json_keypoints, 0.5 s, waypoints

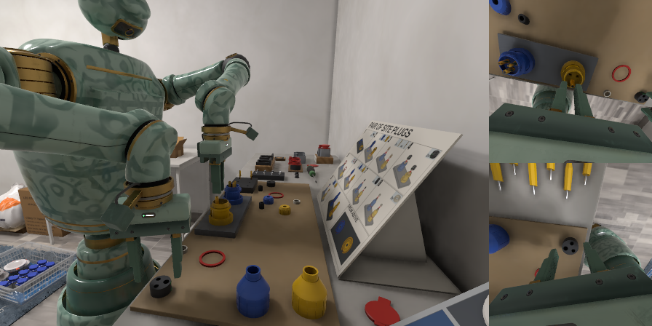R 369 -303 48, 1 0 -100, -94 -34 -1, 49. L 397 -62 112, 0 0 -100, 0 -100 0, 15. Camera 572 -614 303, -19 96 -22, 98 19 -1
{"right": {"points": [367.9, -303.6, 168.5, 400.9, -291.8, 48.7, 336.4, -315.0, 48.3]}, "left": {"points": [397.0, -61.7, 231.7, 397.4, -79.1, 111.7, 397.3, -44.1, 111.7]}}

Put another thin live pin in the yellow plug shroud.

{"right": {"points": [368.1, -303.4, 168.4, 401.2, -291.7, 48.6, 336.6, -315.0, 48.1]}, "left": {"points": [406.3, 53.5, 254.9, 406.5, 36.0, 134.9, 406.7, 71.0, 134.9]}}
